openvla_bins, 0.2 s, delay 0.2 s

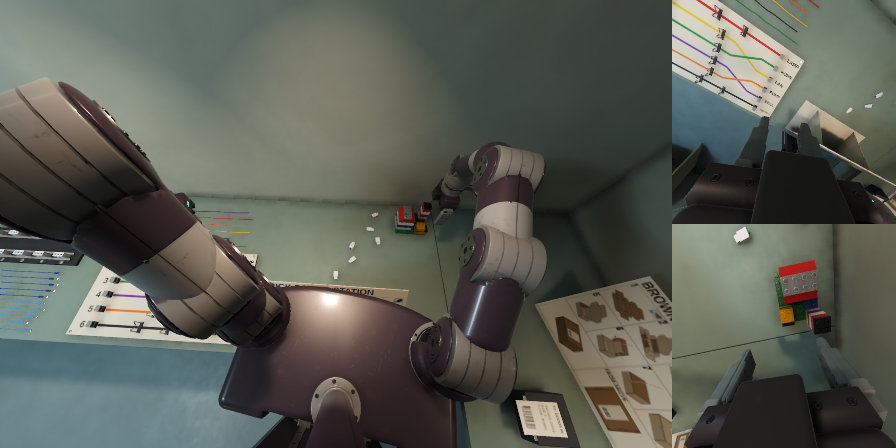R 369 -50 881, 0 50 87, 8 -86 50, 88. L -354 25 588, 0 50 87, 95 -26 15, 42. Base. Head 12 60. Camera 926, 0 -50 -87

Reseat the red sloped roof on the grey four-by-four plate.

128 128 128 128 128 128 240 128 128 128 128 128 128 114 128 128 128 128 128
